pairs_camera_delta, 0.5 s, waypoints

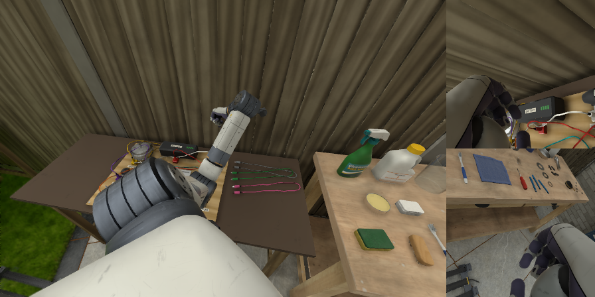R 538 468 24, 0 73 69, 85 -36 38, 6, tips 18 32 106, 18 62 108, 7 44 74, -10 40 66, -22 39 59. L -17 -82 751, -38 70 61, 31 72 -62, 7, tips 18 -31 106, 18 -63 108, 6 -44 74, -10 -40 66, -21 -39 60. Base. Head 58 43. Camera 1558, 0 -73 -69

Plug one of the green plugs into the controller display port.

R: position x=+0 y=+0 z=+0 rotation rx=-0.1 ry=+0.0 rz=+0.0 grip=+1 thumb thumb_x=+0 thumb_y=+0 thumb_z=+0 index index_x=+0 index_y=+0 index_z=+0 middle middle_x=+0 middle_y=+0 middle_z=+0 ring ring_x=+0 ring_y=+0 ring_z=+0 little little_x=+0 little_y=+0 little_z=+0 | L: position x=+0 y=+0 z=+0 rotation rx=+0.1 ry=+0.1 rz=-0.1 grip=-1 thumb thumb_x=+0 thumb_y=+0 thumb_z=+0 index index_x=+0 index_y=+0 index_z=+0 middle middle_x=+0 middle_y=+0 middle_z=+0 ring ring_x=+0 ring_y=+0 ring_z=+0 little little_x=-1 little_y=+0 little_z=-1 | base forward=-43 left=+38 turn_left=-10.7 | head pan=-0.1 tilt=+0.0
